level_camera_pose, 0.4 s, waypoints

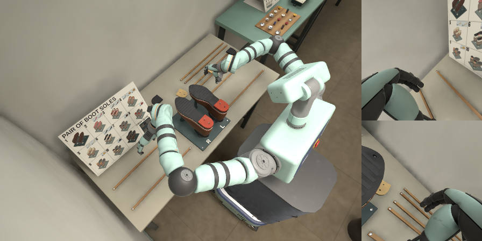R 162 986 799, 2 100 1, -66 1 75, 71, tips 13 -2 104, 18 81 105, 3 81 105. L -154 944 385, -2 100 2, 67 -1 74, 67, tips 13 0 105, 17 -79 105, 4 -79 106. Base. Camera 1158, 0 88 47, 100 1 0
R541746450502600501434501575071t500500500i500500500m500500500 L461736346498600502567499574067t500500500i500500500m500500500 B500500500

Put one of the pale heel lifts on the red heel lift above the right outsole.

R547764481501600500435500576071 L462736346498600502567499574067t501500500
